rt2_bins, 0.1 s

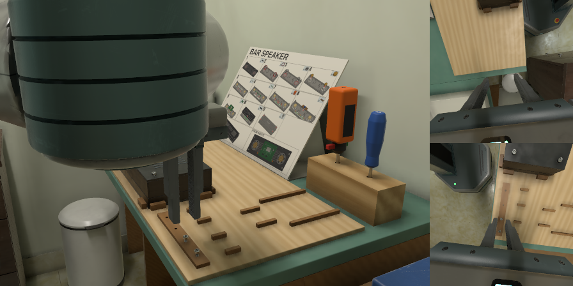R 379 -380 868, 0 0 -100, 99 -15 0, 23. L 574 410 952, 0 0 -100, -99 14 0, 70. Base. Camera 97 -878 1167, 54 78 -31, 82 -57 -1

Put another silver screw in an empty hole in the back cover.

0 128 128 124 128 128 128 210 128 128 128 128 128 128 115 128 128 128
